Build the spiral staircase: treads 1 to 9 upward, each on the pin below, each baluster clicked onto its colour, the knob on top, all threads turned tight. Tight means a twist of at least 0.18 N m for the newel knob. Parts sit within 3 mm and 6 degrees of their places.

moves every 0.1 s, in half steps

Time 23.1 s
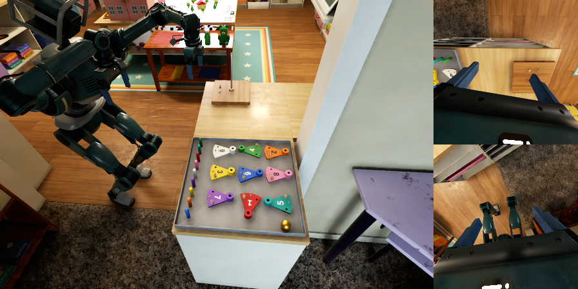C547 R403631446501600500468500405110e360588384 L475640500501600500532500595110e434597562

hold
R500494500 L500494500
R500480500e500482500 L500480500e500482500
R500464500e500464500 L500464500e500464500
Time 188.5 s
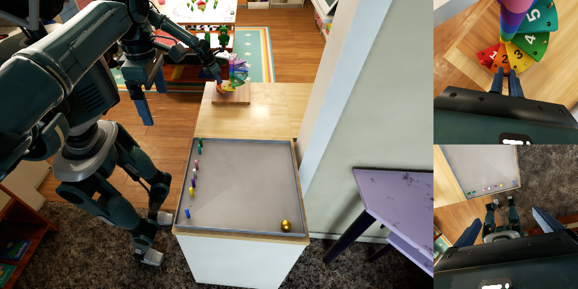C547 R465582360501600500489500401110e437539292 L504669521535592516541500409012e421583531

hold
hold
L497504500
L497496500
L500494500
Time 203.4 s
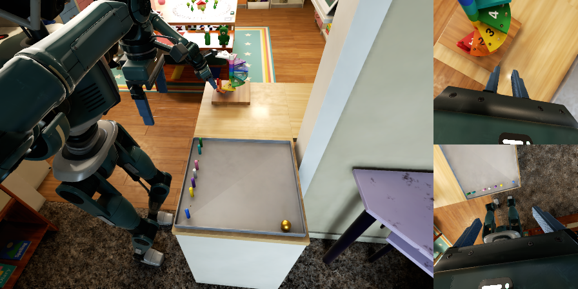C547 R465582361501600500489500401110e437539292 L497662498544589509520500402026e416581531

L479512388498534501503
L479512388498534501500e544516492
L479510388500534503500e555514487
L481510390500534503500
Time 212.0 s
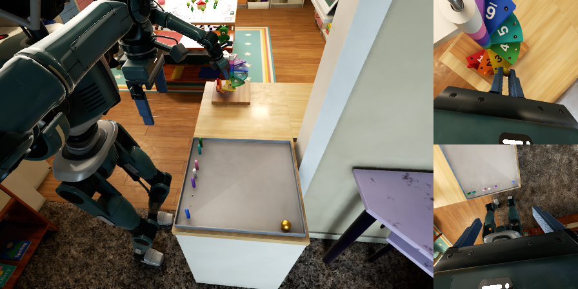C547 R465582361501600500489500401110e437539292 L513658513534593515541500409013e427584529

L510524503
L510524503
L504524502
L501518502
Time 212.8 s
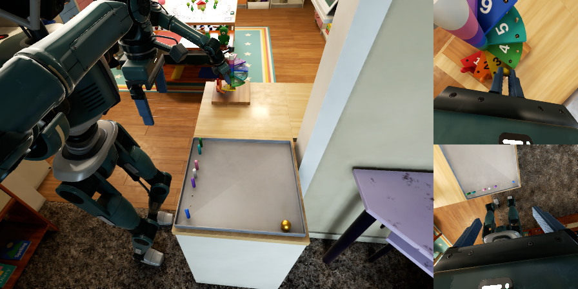C547 R465582361501600500489500401110e437539292 L515665513534593515541500409013e431585528

hold
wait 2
L500506500
L500512500
L498516501
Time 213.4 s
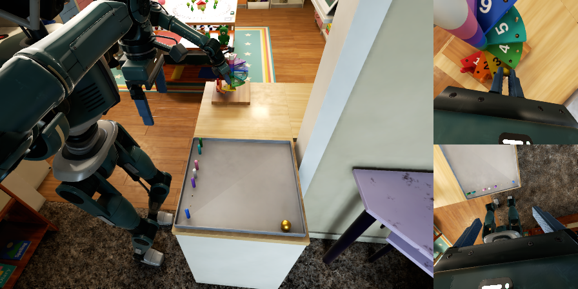C547 R465582361501600500489500401110e437539292 L515665513535593515541500409013e431585528

L498520501
L498524501
L498526501
hold
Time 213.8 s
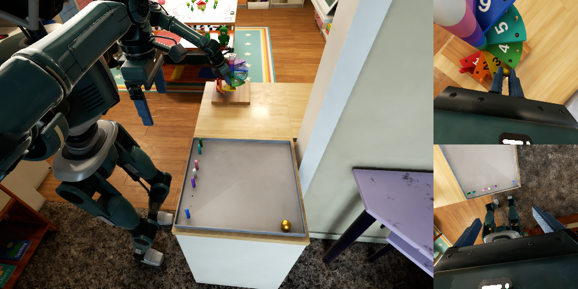C547 R465582360501600500489500401110e437539292 L515666513536592516541500409013e431585527

hold
hold
hold
L497512502
L497502502
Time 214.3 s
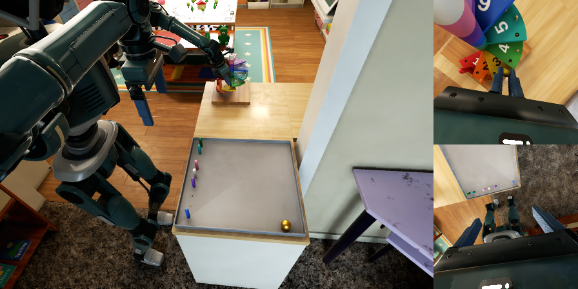C547 R465582361501600500489500401110e437539292 L515666513535592515541500409013e431585527

L498496501
L498490501
L500490500
L500492500
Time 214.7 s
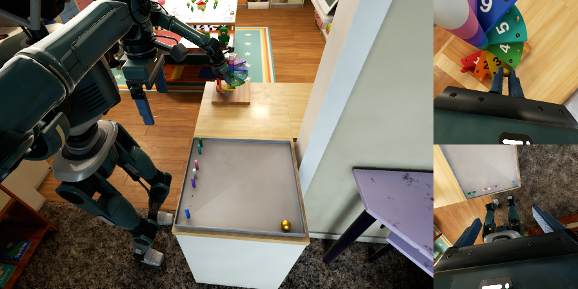C547 R465582361501600500489500401110e437539292 L515665513534593515541500409013e430585528

hold
hold
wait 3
L502504499
L502508499
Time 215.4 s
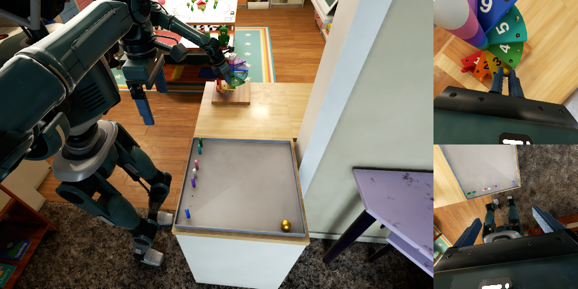C547 R465582361501600500489500401110e437539292 L515665513534593515541500409013e431585528

hold
L497502500500500500510
L497502500500500500508
hold
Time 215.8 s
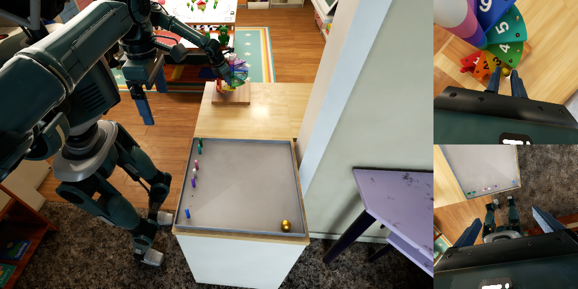C547 R465582361501600500489500401110e437539292 L515666513534593515541500409021e431585528

hold
hold
hold
L499486498
L495470496500500500503
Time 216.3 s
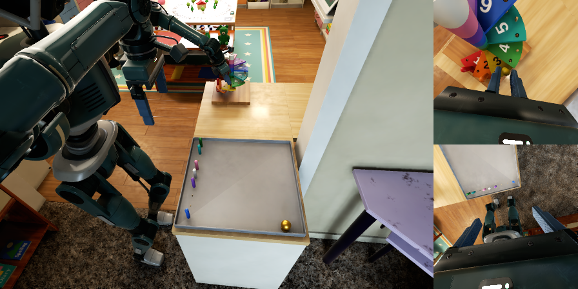C547 R465582361501600500489500401110e437539292 L515664513534593515541500409021e430585528

L483456488498500501500
L472454476500502503500
L467472449499504506500
L465498426497506510504
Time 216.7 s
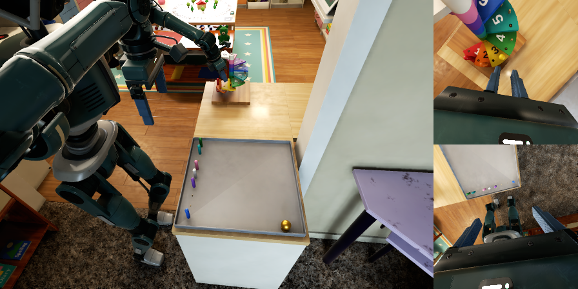C547 R465582361501600500489500401110e437539292 L509657505532594514539500408027e426583529

L463516410494508512500
L463524403494510512500
L462526401495510514500e539510486
L461526400495508514504e546510481
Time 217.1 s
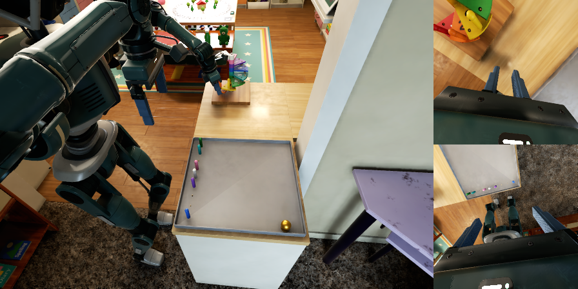C547 R465582361501600500489500401110e437539292 L501662484524597508533500405031e432585527

L463524400495508514500e551512477
L462526401497510512500e554516472
L463524403497510512500
L462524401495510514503
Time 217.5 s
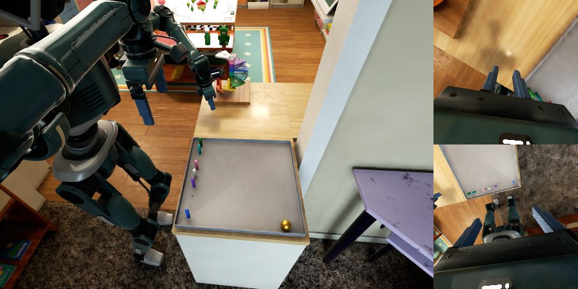C547 R465582361501600500489500401110e436539292 L493667463515599504526500403035e444588521

L462526401495508514500
L463526400497508512500
L464524405497510512500e562526439
L467522408497510512500
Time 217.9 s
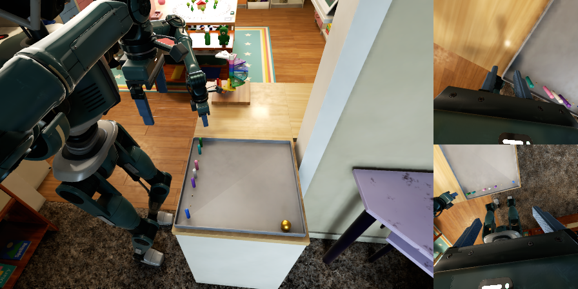C547 R465582361501600500489500401110e436539292 L485673442506600501519500402035e456594511

L470518423498508511500
L476516438499506508503
L485510459499504506500
L491506477
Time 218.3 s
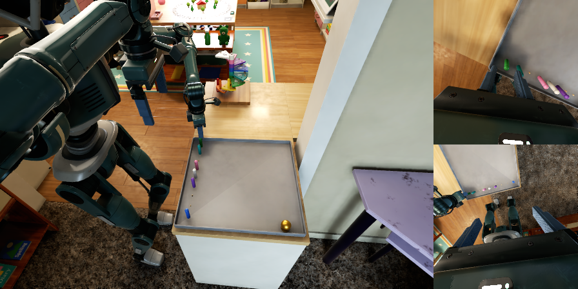C547 R465582361501600500489500401110e437539292 L480675430500600501516501401038e464599501

L496502491498500501500
L498502497
hold
L500500500
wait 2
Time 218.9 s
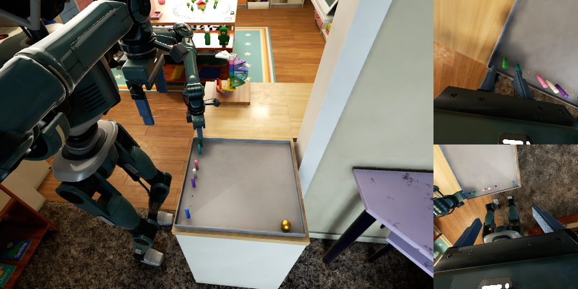C547 R465582361501600500489500401110e437539292 L480676429500600500516500401038e464599500

L500516500500500500496
L501532502500500500491
L498544501
L500546503
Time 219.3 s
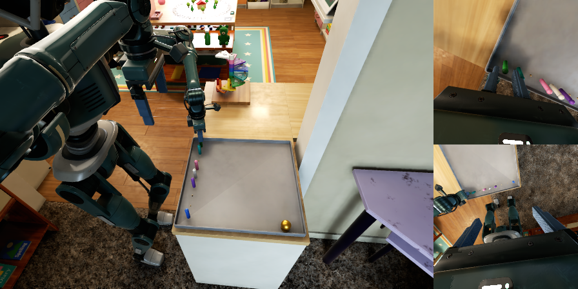C547 R465582361501600500489500401110e437539292 L480683430500600500516500401029e464602499

L498538501
L500526500
hold
L502504499500500500497
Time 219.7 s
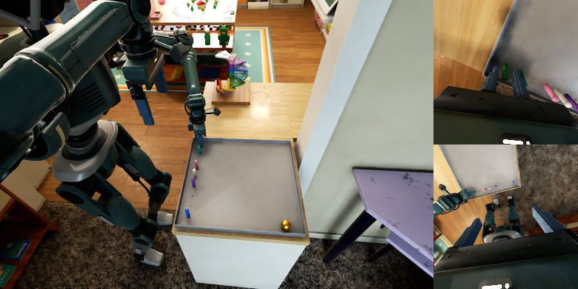C547 R465582361501600500489500401110e437539292 L480688430500600500516500401029e464605498

L500500500500500500497
L500500500500500500474
hold
hold
